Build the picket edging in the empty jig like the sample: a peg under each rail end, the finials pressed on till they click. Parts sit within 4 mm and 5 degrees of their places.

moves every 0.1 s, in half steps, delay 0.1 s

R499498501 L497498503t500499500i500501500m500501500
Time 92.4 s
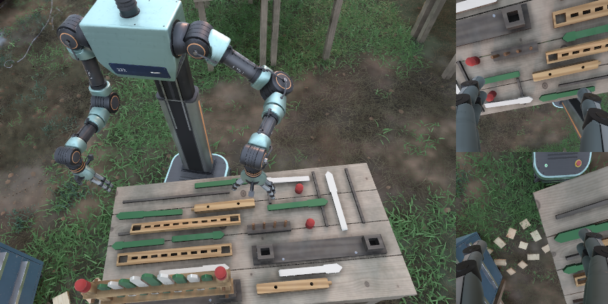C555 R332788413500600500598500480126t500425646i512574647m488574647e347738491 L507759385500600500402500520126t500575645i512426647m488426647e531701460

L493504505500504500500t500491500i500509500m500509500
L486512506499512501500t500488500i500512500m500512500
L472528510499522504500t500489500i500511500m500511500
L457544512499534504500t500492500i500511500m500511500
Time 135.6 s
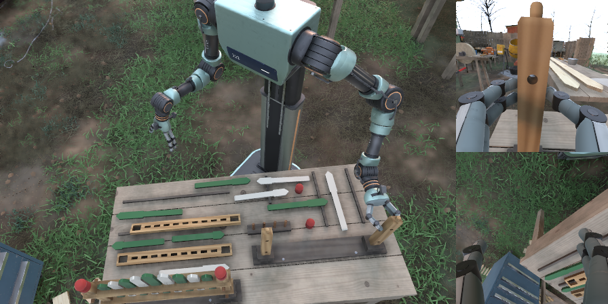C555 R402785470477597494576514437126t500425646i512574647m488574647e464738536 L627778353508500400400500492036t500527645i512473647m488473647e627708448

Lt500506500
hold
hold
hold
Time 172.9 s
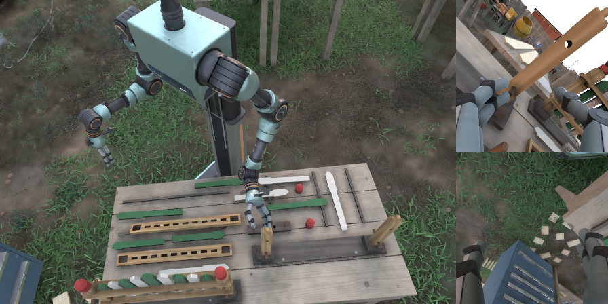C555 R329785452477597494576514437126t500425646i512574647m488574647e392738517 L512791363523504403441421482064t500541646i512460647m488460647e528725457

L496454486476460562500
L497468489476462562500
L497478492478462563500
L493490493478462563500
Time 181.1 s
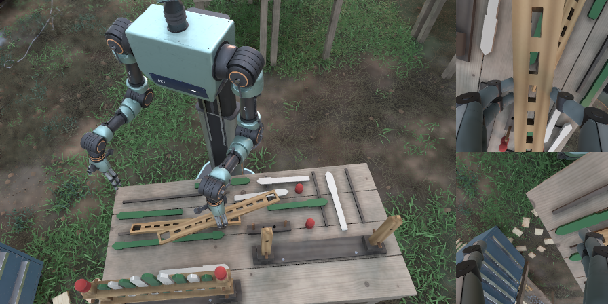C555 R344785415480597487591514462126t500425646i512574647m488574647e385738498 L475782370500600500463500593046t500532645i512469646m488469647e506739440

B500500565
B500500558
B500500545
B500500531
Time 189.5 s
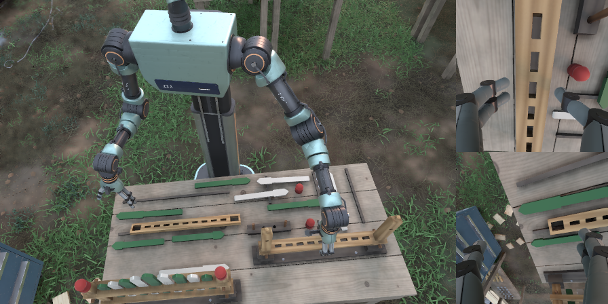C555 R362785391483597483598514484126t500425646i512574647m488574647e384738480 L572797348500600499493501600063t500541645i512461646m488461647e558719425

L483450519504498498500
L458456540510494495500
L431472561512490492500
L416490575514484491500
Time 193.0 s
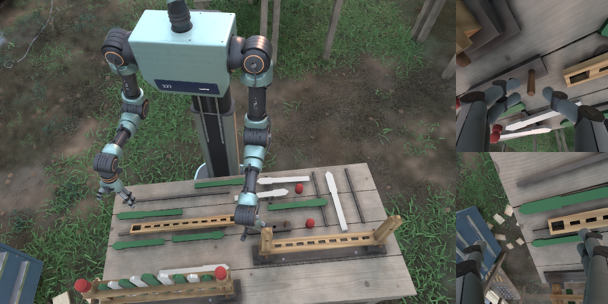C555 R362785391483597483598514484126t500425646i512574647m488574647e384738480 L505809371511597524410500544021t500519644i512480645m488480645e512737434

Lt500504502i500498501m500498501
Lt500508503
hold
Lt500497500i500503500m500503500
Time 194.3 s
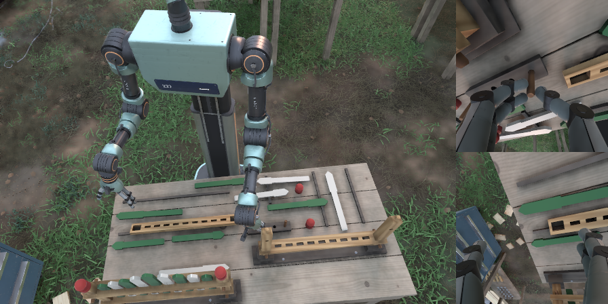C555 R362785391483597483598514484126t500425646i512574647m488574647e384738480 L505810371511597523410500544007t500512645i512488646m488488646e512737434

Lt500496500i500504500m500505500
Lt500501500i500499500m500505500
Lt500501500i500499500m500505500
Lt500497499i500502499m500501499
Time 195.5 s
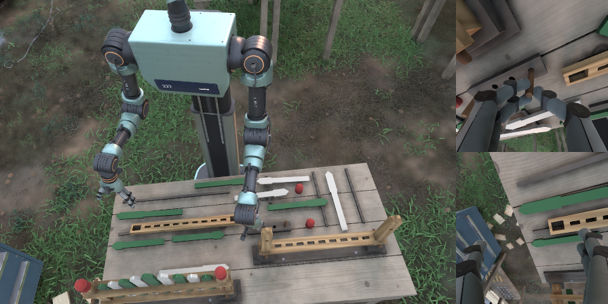C555 R362785391483597483598514484126t500425646i512574647m488574647e384738480 L505807371511597523410500544001t500509645i512489647m488493646e512737435

L501460501501500499500
L504458504501502499500
L512458508501508496500
L537472522502524489500
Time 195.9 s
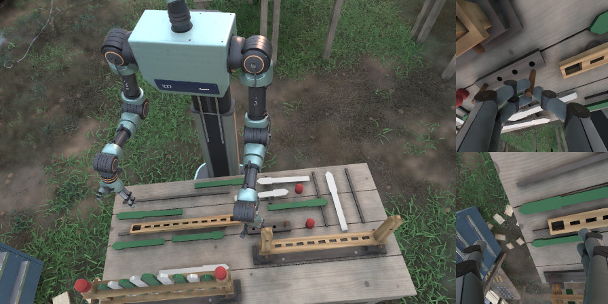C555 R362785391483597483598514484126t500425646i512574647m488574647e384738480 L506798371512596524411501545001t500509645i512489647m488493646e513737436

L567488536506542478500
L594500545511554470500i500505498m500501500
L609504547515560465500
L620504546521562462500t500496499
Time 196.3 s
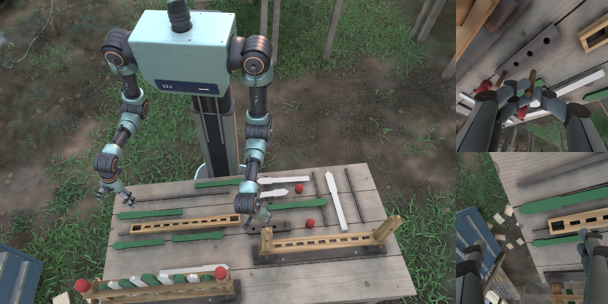C555 R362785391483597483598514484126t500425646i512574647m488574647e384738480 L521796378535591521430511570001t500509645i512489647m488493646e516739446

L618498542525558461500i500506497m500502499
L615492540529556459500t500495498
L614486535533554457500
L611478533536552457500
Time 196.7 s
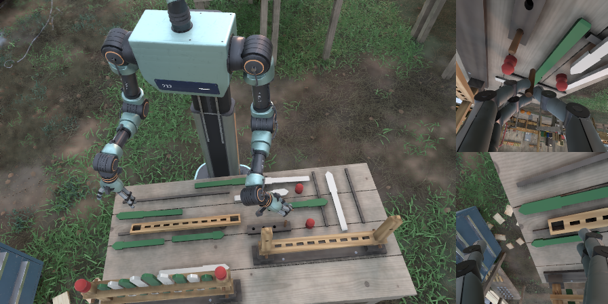C555 R362785391483597483598514484126t500425646i512574647m488574647e384738480 L544796385563576516463511592000t500509645i512490646m488493646e521739453

L606472529539548457500
L599468525540546458500
L596466519543546455500t500496499i500506498m500501500
L587462514545544457500t500497499
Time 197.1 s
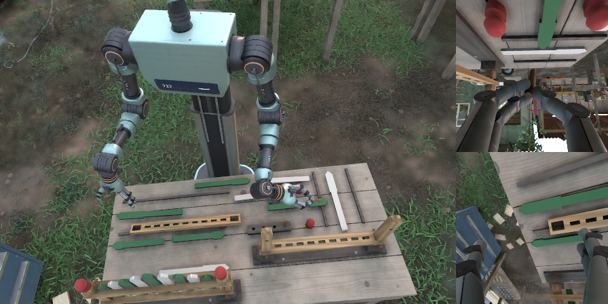C555 R362785391483597483598514484126t500425646i512574647m488574647e384738480 L567790391587549506499489599000t500509645i512490646m488494646e529737462

L581458512546540455500
L574458508546538455500i500505498m500501500
L570458504547538454500
L562458500547536454500
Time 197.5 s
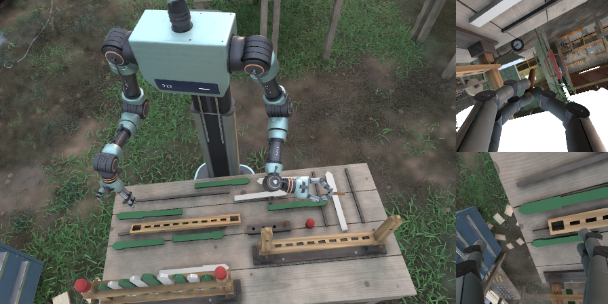C555 R362785391483597483598514484126t500425646i512574647m488574647e384738479 L587780392598516487520450584000t500509645i512490646m488493646e540733470

L555458499547532454500
L551460495549532452500
L543462491549532452500
L538466488547530454500
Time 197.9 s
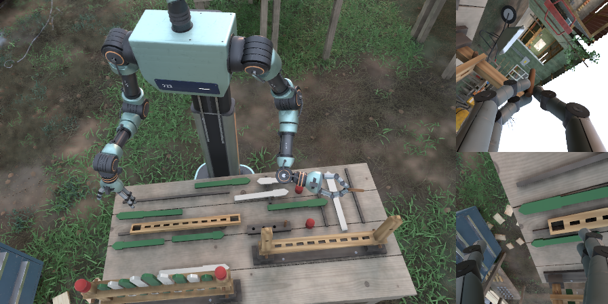C555 R362785391483597483598514484126t500425646i512574647m488574647e384738479 L598771390593492464514419556000t500509645i512490646m488493646e550727475

L535470488549530452500
L531476487547528451500
L528478484548530449500
L525484485546528450500
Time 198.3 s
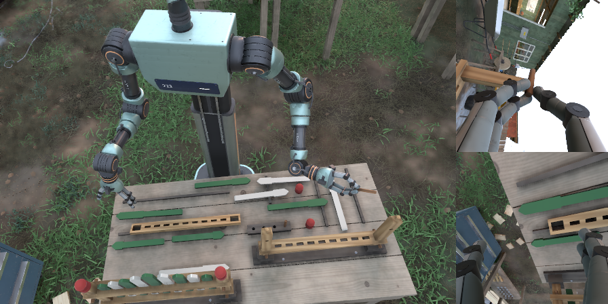C555 R362785391483597483598514484126t500425646i512574647m488574647e384738479 L605765386577478440490403523000t500509645i512490646m488493646e560720477

L523488486546528450500
L522494488546528450500
L521496489546528450500
L524502492546528450500
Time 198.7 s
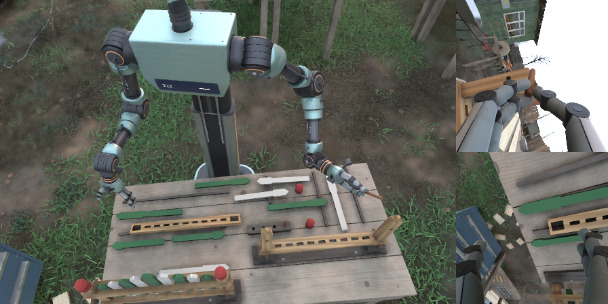C555 R362785391483597483598514484126t500425646i512574647m488574647e384738480 L609763383553477419457410497000t500509645i512490646m488493646e569712477

L526506492545528447500
L531508493545528447500
L534510495545528447500
L537512498543526450500
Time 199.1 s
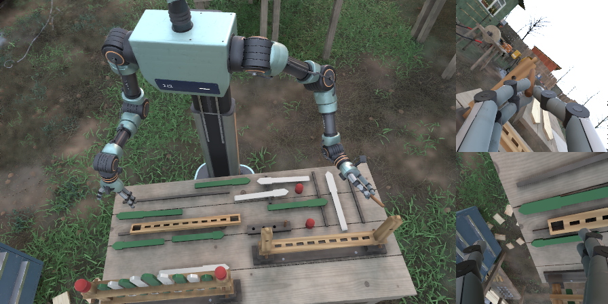C555 R362785391483597483598514484126t500425646i512574647m488574647e384738480 L615765380529491405425437483000t500509645i512490646m488493646e577703474

L540512498539524454500
L537510495534518463500
L532508494527514470500
L524508495519510479500
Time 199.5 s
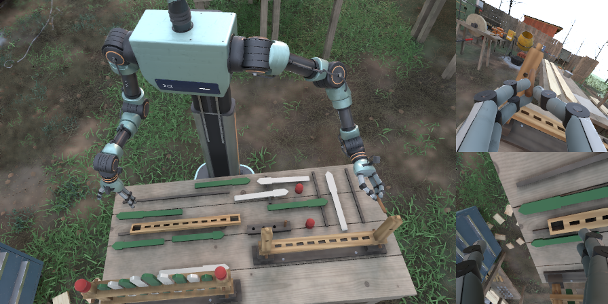C555 R363784391483597483598514484126t500425646i512574647m488574647e384738480 L622769379513511401407468484000t500509645i512490646m488493646e582697469

L514506494511504488500
L505504494
hold
hold
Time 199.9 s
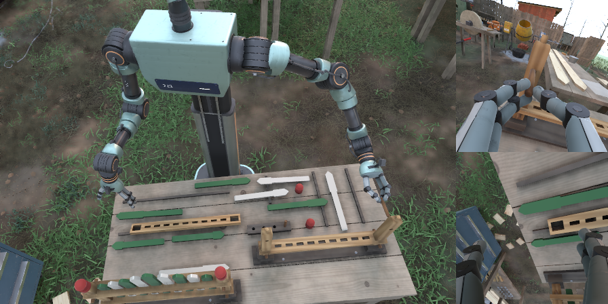C555 R362785391483597483598514484126t500425646i512574647m488574647e384738480 L625771378511517402404476485000t500509645i512490646m488493646e582698467

L497496503
hold
hold
L496502499500502500500
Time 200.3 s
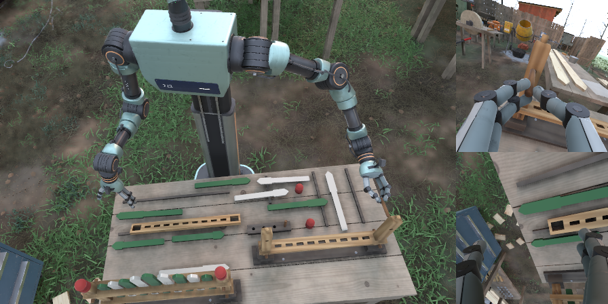C555 R362785391483597483598514484126t500425646i512574647m488574647e384738480 L625771378511517402404476485000t500509645i512490646m488493646e582698467

L494508495501502501500
L494506489
L496502486
L499498486
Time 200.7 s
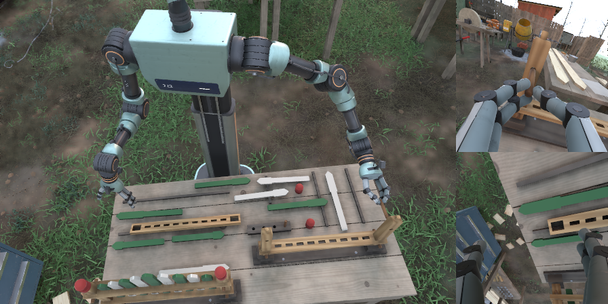C555 R363785391483597483598514484126t500425646i512574647m488574647e384738480 L624772376510517402404476485000t500509645i512490646m488493646e581700466

L499496486
L499496486
L499496486
L500498492
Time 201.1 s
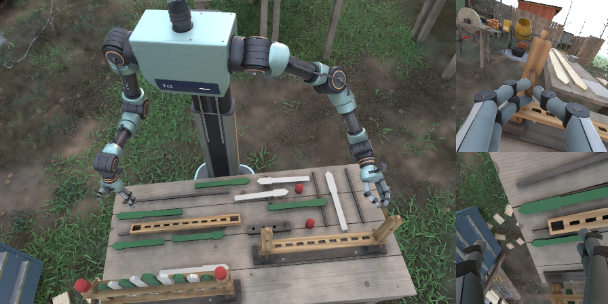C555 R362785391483597483598514484126t500425646i512574647m488574647e384738480 L625772372510517402404476485000t500509645i512490647m488493646e580701464

hold
hold
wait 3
L496496502
hold
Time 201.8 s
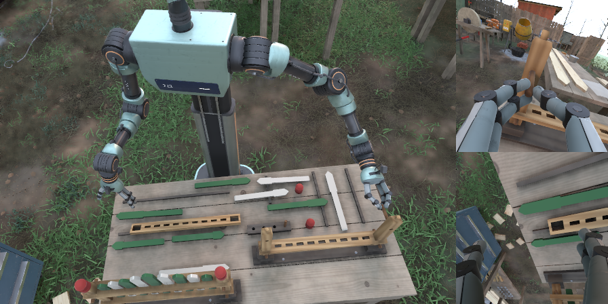C555 R362785391483597483598514484126t500425646i512574647m488574647e384738480 L625772372511517402404476485000t500509645i512490646m488493646e580701464

L496496502
hold
hold
L501496490501500499500
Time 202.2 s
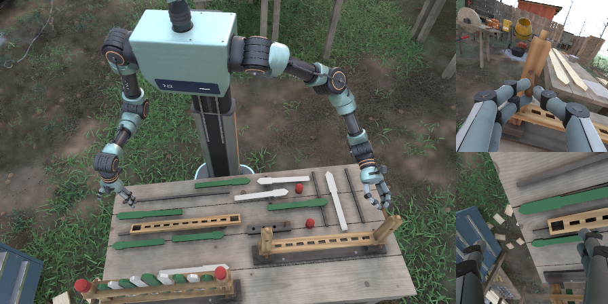C555 R362785391483597483598514484126t500425646i512574647m488574647e384738480 L624772372511517402404476485000t500509645i512490646m488494646e580701464

L503498479503500500500
L504498466
L502498462
L501498466
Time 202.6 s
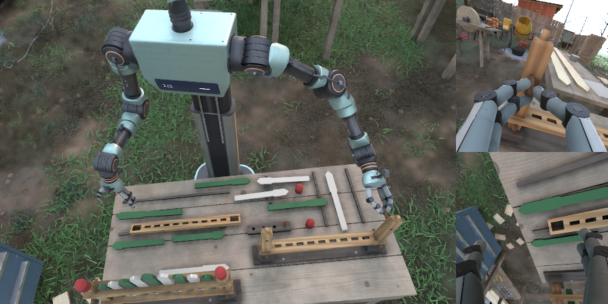C555 R362785391483597483598514484126t500425646i512574647m488574647e384738480 L625772365510519402404476485000t500509645i512490646m488494646e579703460

L502498474
L499496486
L498496493
hold
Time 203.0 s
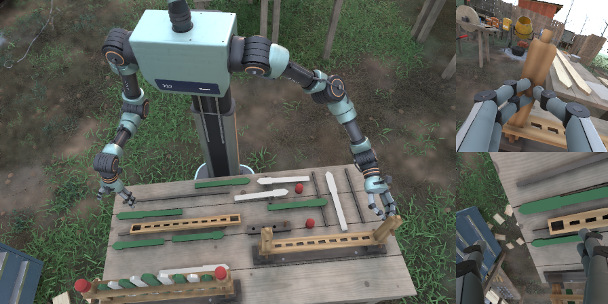C555 R362785391483597483598514484126t500425646i512574647m488574647e384738479 L626772361510519402404476485000t500509645i512490646m488494646e578705457

hold
hold
Lt500498499i500503499m500500499
Lt500501500i500501500m500501500
L499496501t500502500i500498500m500498500
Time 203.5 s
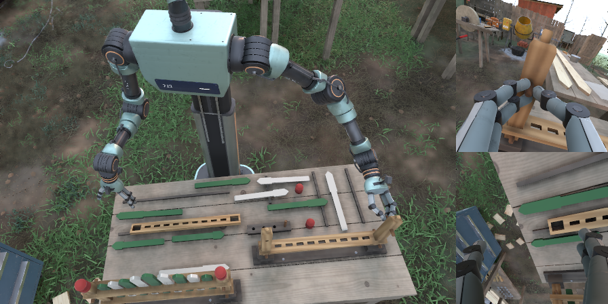C555 R362785391483597483598514484126t500425646i512574647m488574647e384738480 L626772361511519402404476485001t500509645i512489647m488493646e578705457

Lt500503500i500497500m500497500
Lt500504500i500496500m500495500
Lt500508500i500492500m500489500
Lt500509500i500489500m500486501
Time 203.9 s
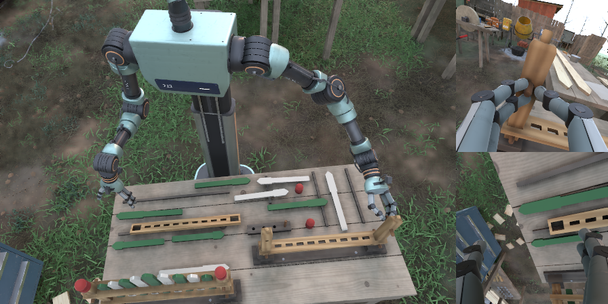C555 R362785391483597483598514484126t500425646i512574647m488574647e384738480 L626772361511519402404476485010t500514646i512485647m488489646e578705457

Li500493500m500490501
Li500498500m500496500
Li500502500
L497498506
L496498510
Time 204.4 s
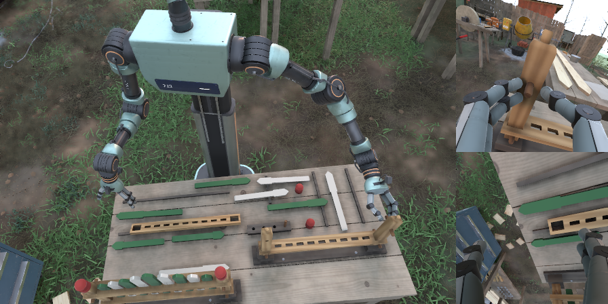C555 R362785391483597483598514484126t500425646i512574647m488574647e384738480 L626772361511519402404476485024t500521646i512479647m488480646e578705457

L497498519
L496496526
L496496534
L498494544
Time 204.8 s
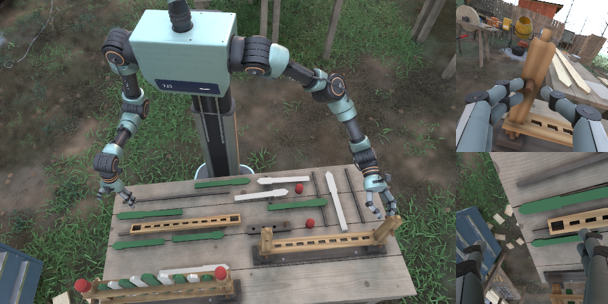C555 R362785391483597483598514484126t500425646i512574647m488574647e384738479 L625772365511519402404476485024t500521646i512480647m488480646e580703461

L503490556
L512482570
L517476577
L514474577
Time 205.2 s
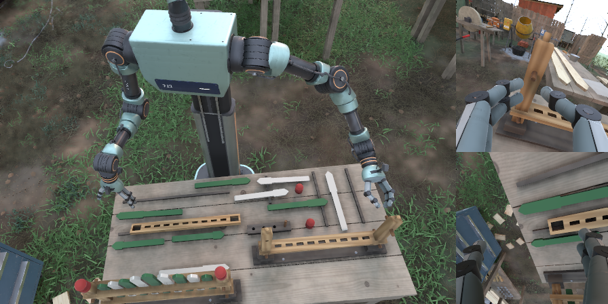C555 R362785391483597483598514484126t500425646i512574647m488574647e384738479 L627770377511519402404476485024t500521646i512480647m488480646e583696467

L509476570
L506478556
L503482541
L500486527
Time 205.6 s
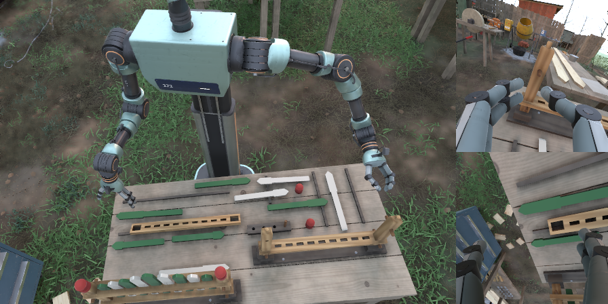C555 R362784392483597483598514484126t500425646i512574647m488574647e384738480 L630766390511519402404476485024t500521646i512480647m488480646e586688471

L498492514
hold
hold
L499496501
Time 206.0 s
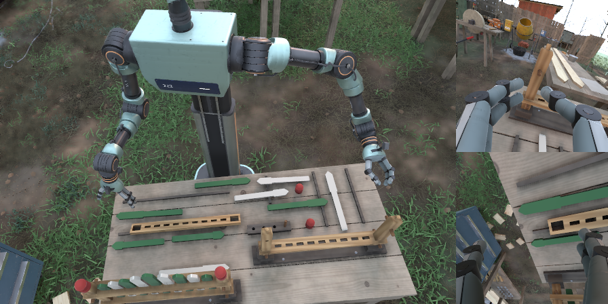C555 R362784391483597483598514484126t500425646i512574647m488574647e384738480 L630765393510519402404476485024t500521646i512480647m488480646e586687471

hold
hold
B499503504
B496510516
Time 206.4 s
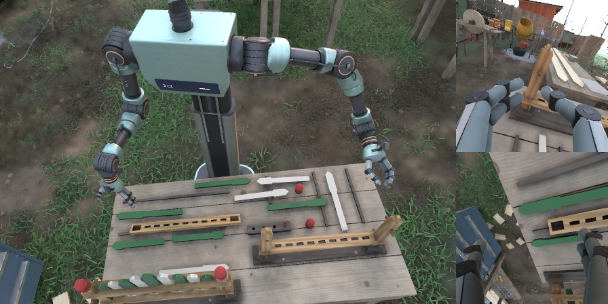C555 R363785391483597483598514484126t500425646i512574647m488574647e384738479 L630764393511519402404476485024t500521646i512480647m488480646e587686472

B491521532
B485532549
L510506507 B481540561
B479544568
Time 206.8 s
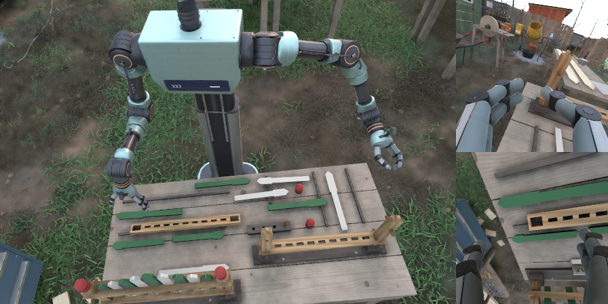C555 R387785383486597481599514497126t500425646i512574647m488574647e397738473 L652764419524519405407476472024t500521646i512480647m488480646e599687492

B479545570
B479543568
B482537560
B485530549
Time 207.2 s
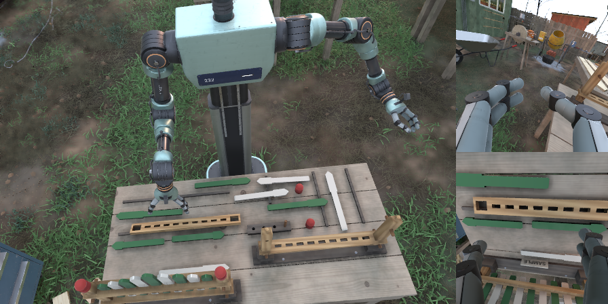C555 R429784378489597478598515516126t500425646i512574647m488574647e419738467 L681765465541519411414476455024t500521646i512480647m488480646e614686525

B491520533
B496510516
B499507510
B500514519
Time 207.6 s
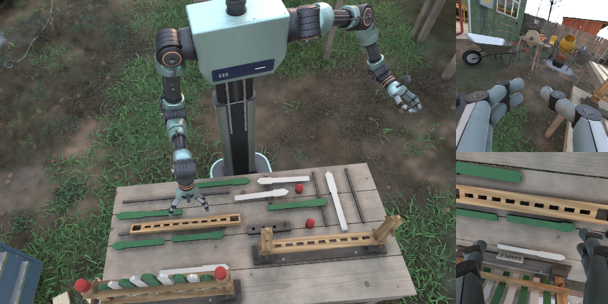C555 R442784378491597477596514523126t500425646i512574647m488574647e427738466 L688765482547519414417476449024t500521646i512480647m488480646e618686537

B500526537
B499537552
B498546563
B497550569
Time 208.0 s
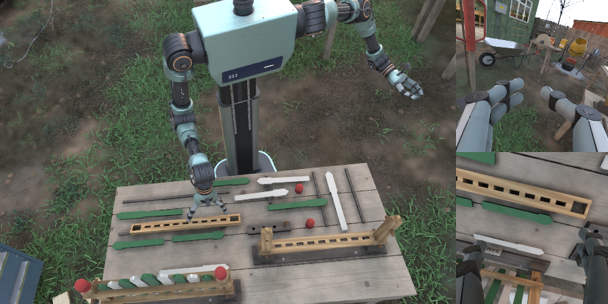C555 R472785374494597477592514536126t500425646i512574647m488574647e446738461 L701764511559519421425476438024t500521646i512480647m488480646e624687557

B497551570
B497548567
B498540557
B498531545
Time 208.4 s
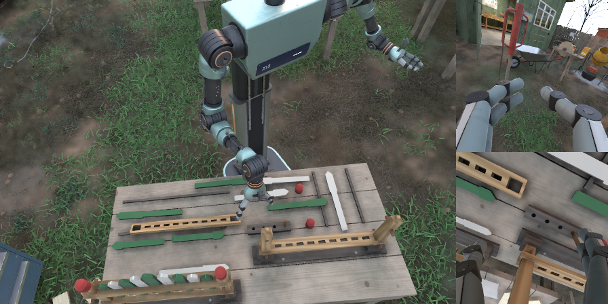C555 R512784378498597476585515551126t500425646i512574647m488574647e467738459 L714765553571519433437476426024t500521646i512480647m488480646e629687581

B499520530
B500509513
hold
hold
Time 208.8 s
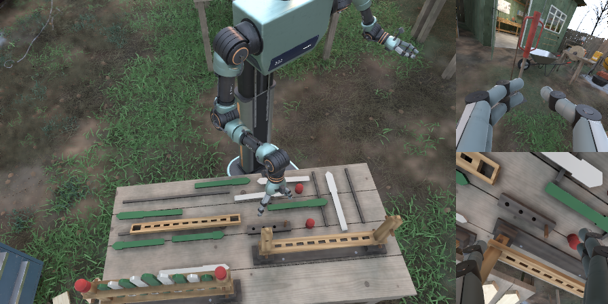C555 R527784382500597476581515557126t500425646i512574647m488574647e479738458 L716765571576519438442476422024t500521646i512480647m488480646e630686596

hold
hold
hold
hold
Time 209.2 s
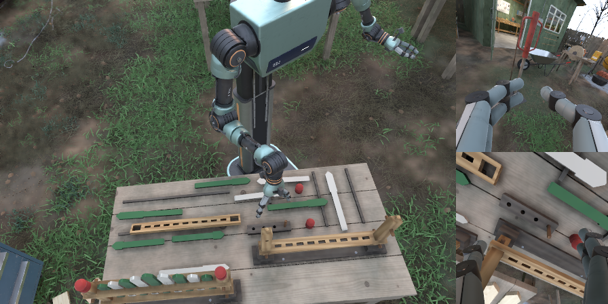C555 R526785381500597476581514557126t500425646i512574647m488574647e480738458 L715765570576519438442476422024t500521646i512480647m488480646e629687595

hold
hold
hold
R499500499501510499500t500508500i500492500m500492500
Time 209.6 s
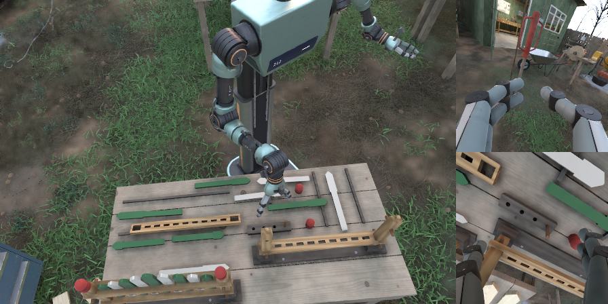C555 R527785381500597476581514557126t500425646i512574647m488574647e480738458 L715765570576519438442476422024t500521646i512480647m488480646e630687595

R501502499503520497500t500512500i500488500m500488500
R504504498505534494500t500511500i500489500m500489500
R504506496507546493500t500509499i500490499m500490499
R505508494508560491500t500507500i500489500m500489500
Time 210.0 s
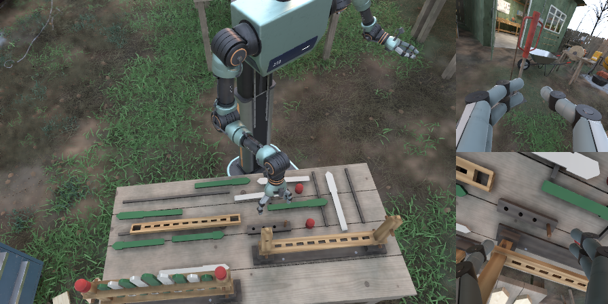C555 R528785381498598479592510538105t500438646i512560647m488560647e482738456 L716765570576519438442476422024t500521646i512480647m488480646e630687595

R507508493508568491500t500506500i500489500m500489500
R510508492508574491500t500506500i500488500m500488500
R510508492508576494500t500507500i500489500m500489500
R508508494507576495500t500507500i500489500m500489500
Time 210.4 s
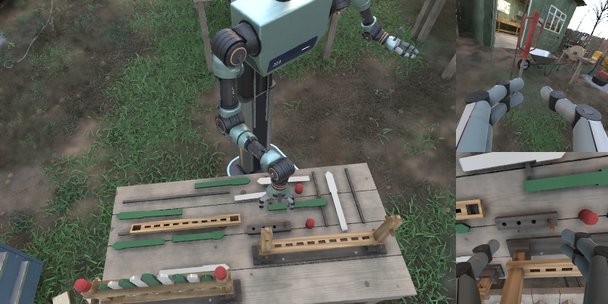C555 R530787379495599487599503487083t500446646i512546647m488546647e487738452 L716765570576519438442476422024t500521646i512480647m488480646e630687595

R507508495507574495500t500508500i500488500m500488500
R507508495506576497500t500509500i500488500m500488500
R507506495506576500500t500509500i500488500m500488500
R508506494504576501500t500509500i500488500m500488500
